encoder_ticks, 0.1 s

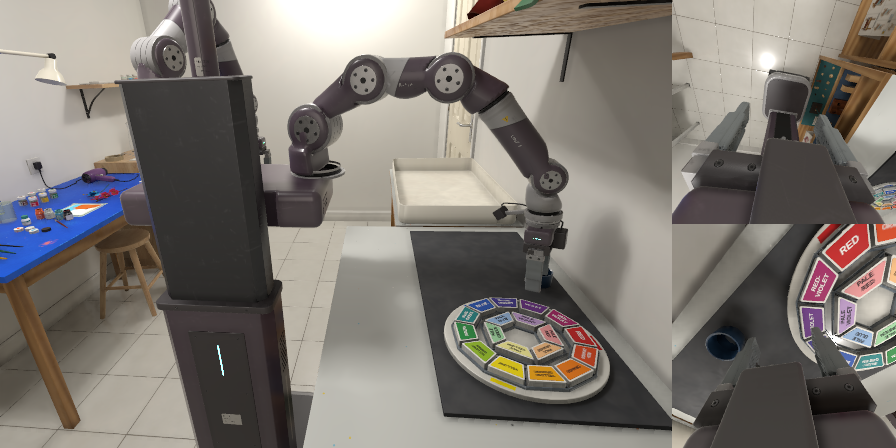R joints 102 52 26 63 -3 35 20, -53 -680 903, -4 -6 -100, -87 50 1, 75. L joints -22 13 24 118 0 25 22, 343 70 1023, 0 0 -100, 0 -100 0, 94. Torso joints 794. Base. Camera -816 -339 1342, 92 11 -38, 11 -99 -4
3211,2639,2343,2761,2015,2451,2276,75,1793,2197,2324,3387,2050,2331,2301,94,794,0,0,2048

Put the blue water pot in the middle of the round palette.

3146,2709,2292,2686,2033,2536,2325,75,1794,2197,2324,3387,2050,2331,2300,94,794,0,0,2048
